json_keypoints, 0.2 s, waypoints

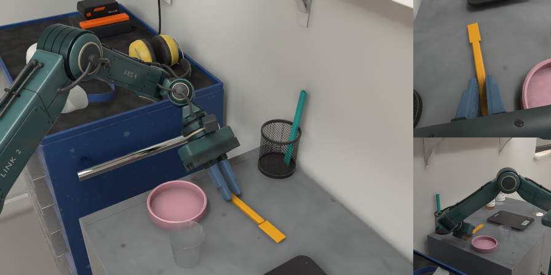R 511 71 16, 8 -74 -67, -99 -11 0, 13. Camera 145 -428 610, 42 68 -60, 85 -52 0
{"arm": {"points": [501.2, 160.0, 96.8, 526.9, 73.2, 16.4, 494.4, 69.7, 16.4]}}

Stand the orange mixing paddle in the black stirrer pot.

{"arm": {"points": [501.4, 161.5, 102.9, 521.0, 74.0, 22.4, 501.1, 72.0, 22.3]}}
